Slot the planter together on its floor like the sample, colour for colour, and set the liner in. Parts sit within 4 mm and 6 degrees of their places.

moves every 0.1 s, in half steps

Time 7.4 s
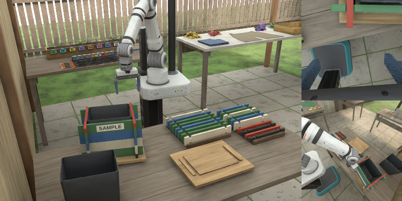C524 R467651619500600499403500475110e497540690

hold
R500494500
R500480500e500482500
R500464500e500464500
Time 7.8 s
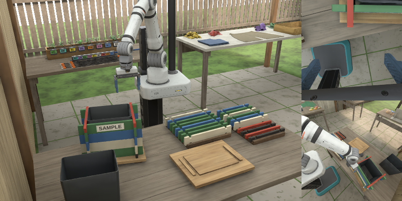C524 R467648619500600499403500475110e497539690

R500452500e500454500
R500452500e501454502
R500456500e500456500
R500468500e497460495
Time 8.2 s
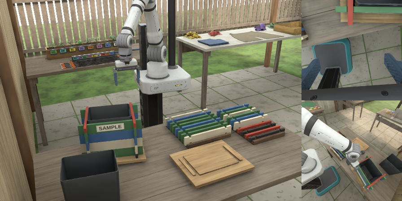C524 R467638619500600499403500475110e497529691

hold
R500498500
hold
hold
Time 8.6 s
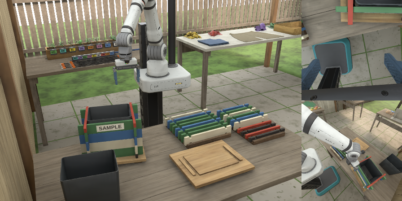C524 R467638619500600499403500475110e497527690

hold
hold
B501500496
B502500490
B504500481
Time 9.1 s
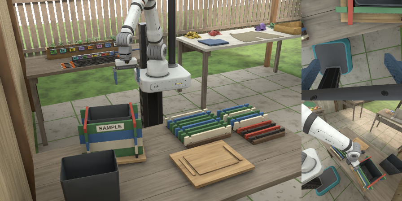C524 R466637619500600499403500476110e497527690

B506500470
R498500499 B508500460
R498500499 B510499450
B512499441
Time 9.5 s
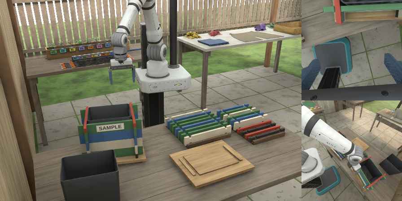C524 R459637619500600499402500482110e495527687

B513498433
R500500500 B514498425
R498500501 B515497416
B518496410
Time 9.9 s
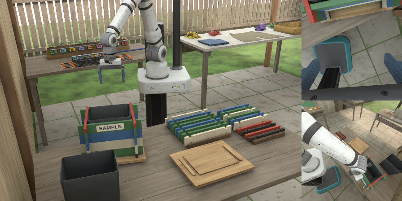C524 R443637622500600499400500498110e489527684

B519495406
B519496404
B519495398
B522491399
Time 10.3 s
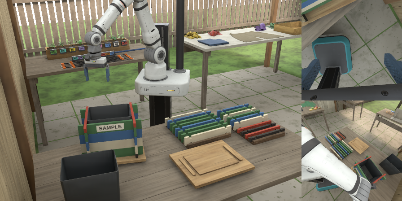C524 R421637632499600499402499521110e480527682

B522492404
B519494404
B523489406
B526484414
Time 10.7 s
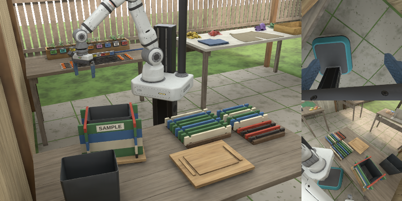C524 R399636651498600499412499548110e468526682

B522490419
B520491419
B522484430
B520484426
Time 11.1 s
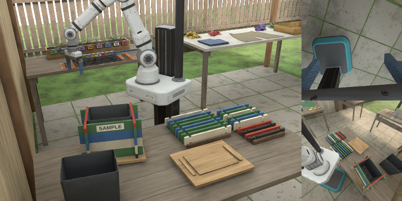C524 R381637670499600500426499568110e457526683

B516487424
B517483428
B516478437
B513481437
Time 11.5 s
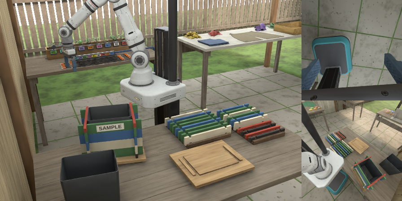C524 R370638689500600500443500582110e449527685

B511481439
B512476451
B510476455
B506477459
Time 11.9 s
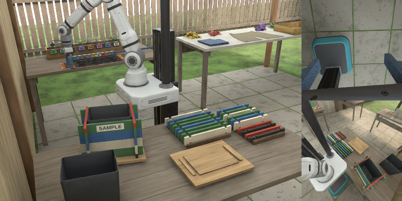C524 R366638707500600500458500591110e442527688

R510494495 B505475467
B505473476
B503473480
B502473484
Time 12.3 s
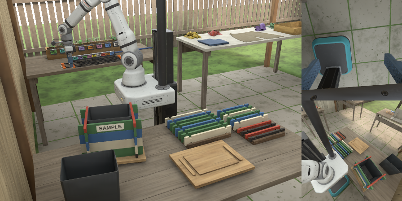C524 R365638714500600500465500594110e440527690

B501473486
B500472493
R496502499 B500472500
B501472506
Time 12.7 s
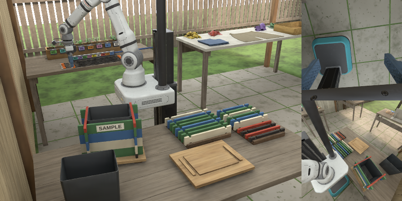C524 R366638715499600500467500594110e440527691

B502472516
B502472527
B502472540
R501498496 B502473549
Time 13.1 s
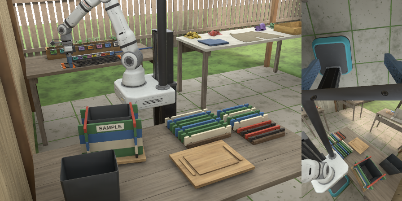C524 R365637710499600500463500593110e439527689

B503473555
B504474563
B504474573
B504474584
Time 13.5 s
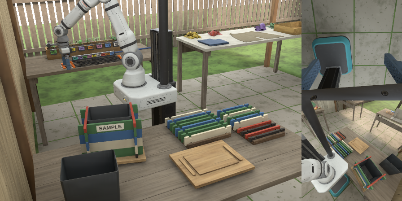C524 R362637696499600500453500588110e439527684

R501500498 B503475589
B503476595
B502476602
R500500500 B501477608
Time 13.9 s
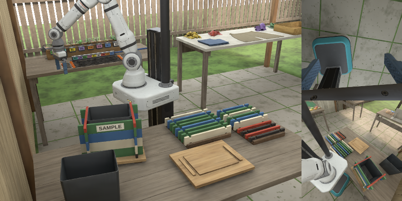C524 R361637674499600500438500579110e439527676

B502479614
R501500496500498500500 B502480621
B500479627
R500500506 B500482626
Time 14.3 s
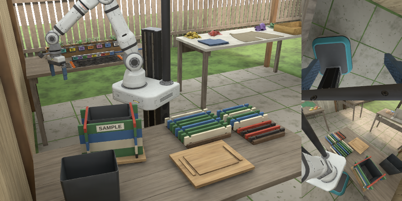C524 R366637646500600500421500561110e441527666

B502487619
B502486623
B500485623
B502491616
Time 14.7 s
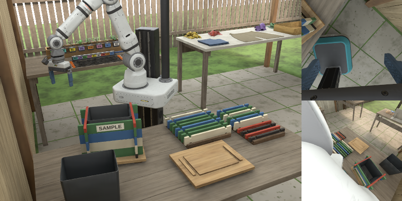C524 R377637619499600500408500540110e446527656

B504494615
R508500488 B501490615
B502492611
B505499600
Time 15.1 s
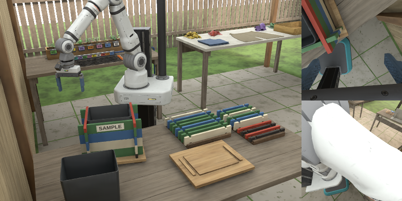C524 R398637594500600499401500512110e454527647

B505498605
B504495604
R485498515 B507501596
B508503594
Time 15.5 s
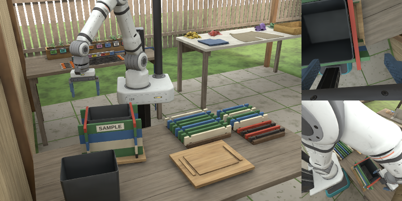C524 R422637575501600499401500488110e463527641

B504499592
B505500589
B506506577
B505504575
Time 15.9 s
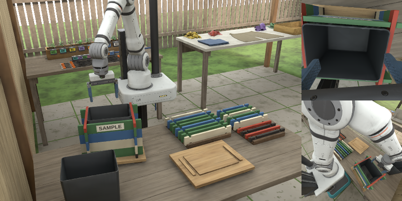C524 R447637563500600499405500468110e472527637

B503502572
B504506564
R504500499 B504508557
B502506552
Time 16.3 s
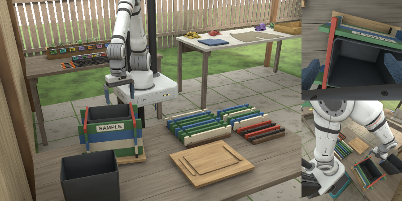C524 R463637559500600499410500456110e478527635

R491500502500502500500 B502507547
R496500501 B502509537
B501508531
B499508525
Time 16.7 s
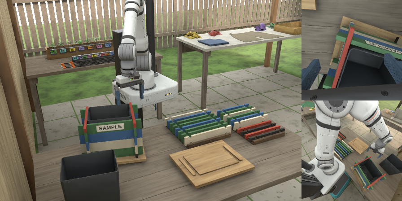C524 R475637557500600500415499448110e482527634

B500509517
R498500499
hold
hold
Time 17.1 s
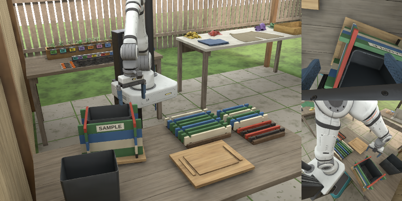C524 R477637557500600500416499446110e483527634

hold
hold
R502500499
hold
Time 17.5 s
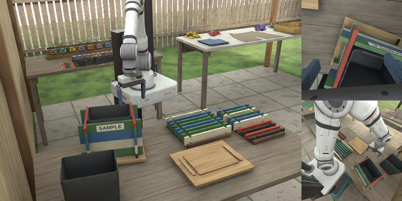C524 R477637557500600499416500445110e483527634

hold
R512502503500498500460 B500500500
R526506505500494500460
R549510510500490500460
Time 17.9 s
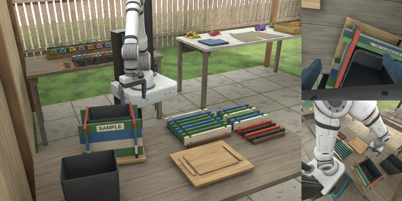C524 R479638558500600499417500444100e483526635

R571516512500484500460
R589522515500480500460
R600524521500478500460
R604524522500478500460
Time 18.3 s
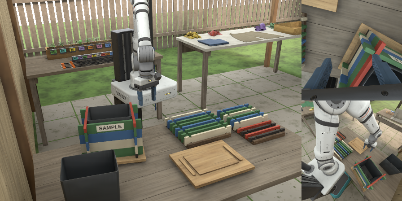C524 R497642561499600499426499433064e489527635

R607524520501476498460
R607526520501476498500
R607526520501476498500
R607524520501478498500
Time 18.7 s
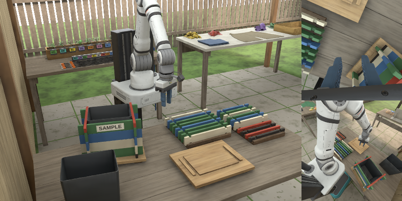C524 R520648566500600500438499421028e497528632

R605524520501478498500
R605524520500476500500
R607524520498476499500
R607524520499476498500
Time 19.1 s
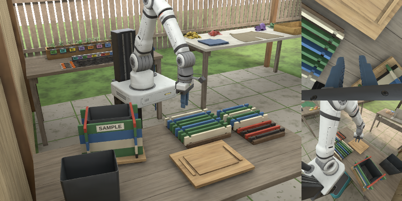C524 R542653570499600499453499412024e508531630

R607524520501478498500
R605524520501478498500
R607526518501476498500
R607524520501476498500
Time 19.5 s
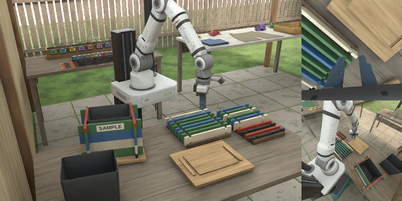C524 R562658574500600499466499406024e520536627

R605524520500476500500
R605524520500478500500
R607526520501478498500
R607526520501476498500
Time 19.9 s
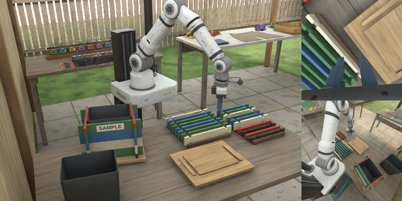C524 R585663579500600499483499401024e534544626

R605524520501476498500
R605524520501478498500
R605524520501478498500
R607524520500476500500
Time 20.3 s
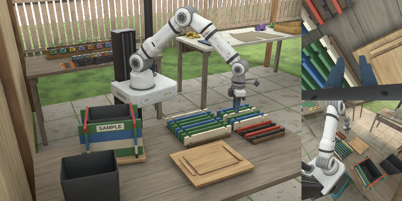C524 R610669584500600500502500400024e548555626

R607524520498476499500
R605524520499478498500
R605524520501478498500
R605524520501476498500
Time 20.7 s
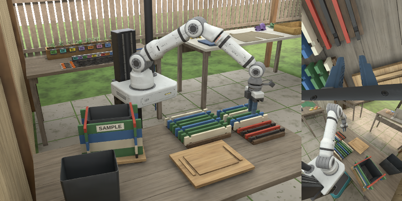C524 R630673588500600500517500402024e561570627

R605526520500476500500
R594522519500480500500
R581520515501484498500
R557512510499488498500
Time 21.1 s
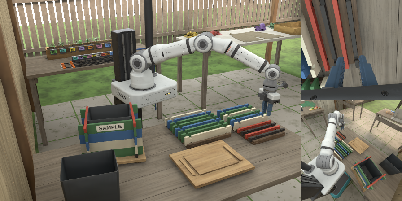C524 R651679592499600500533500406024e573590629

R536508506499492498500
R518502503
hold
hold
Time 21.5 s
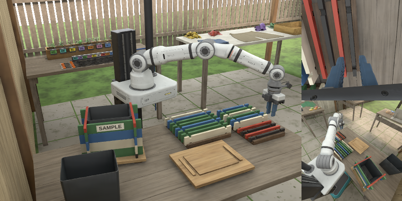C524 R658680594500600500538499407024e575597629

hold
hold
R500508500
R500520500
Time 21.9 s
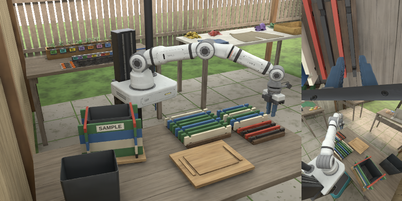C524 R658681594501600500538499407024e575597629

R500540500
R500556500
R498572499
R498578499
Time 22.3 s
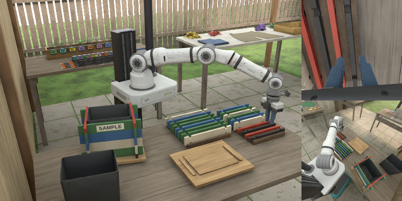C524 R658694593501600500538499407024e576604629

R500578500
R502570501
R499558502
R499544502
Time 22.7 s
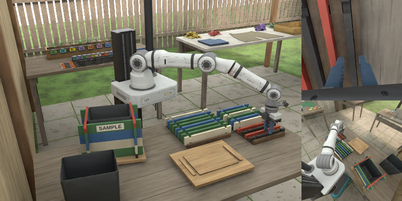C524 R658707594500600500538500407024e578615628

R500526500
R500514500
hold
hold
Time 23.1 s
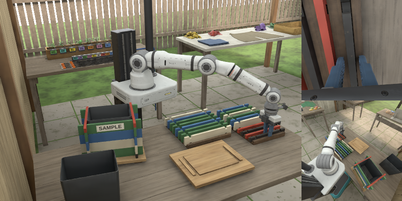C524 R658711594501600500538499407024e578619628

R500498500500498500476
hold
R500500500
hold
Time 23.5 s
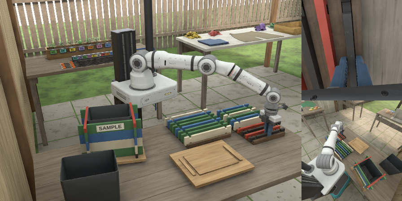C524 R658711594501600500538499408012e578619628

hold
hold
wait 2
R500488500
R500472500
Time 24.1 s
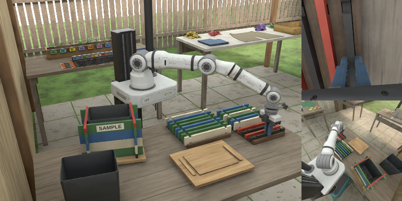C524 R658710593501600500538499408011e578618628

R500446500
R496426501500502500500
R489414495500506500500
R475418486500510500500
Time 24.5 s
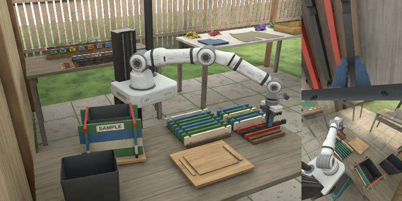C524 R656694593501600499536499407011e576605628

R453438474502516501500
R431460464502524501500
R416482453500532500500
R405492448499538502500
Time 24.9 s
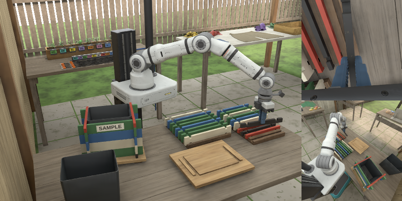C524 R641687584501600500517500401011e569587624

R401496446499538502500
R401496446500538500500
R401498446500538500500
R401498446500538500500
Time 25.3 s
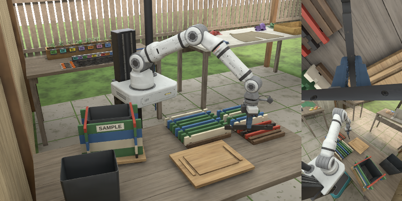C524 R620687572501600500488500401011e559575617

R402498445499538502500
R401496446499538502500
R401496446500538500500
R402496445500538500500
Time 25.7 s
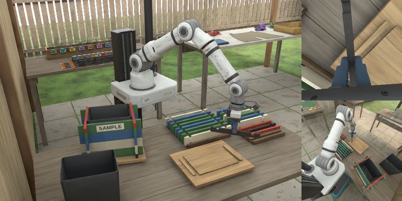C524 R599686560501600499461500408011e548568610

R401498446502538501500
R401498446499538502500
R401498446499538502500
R403496445500538500500
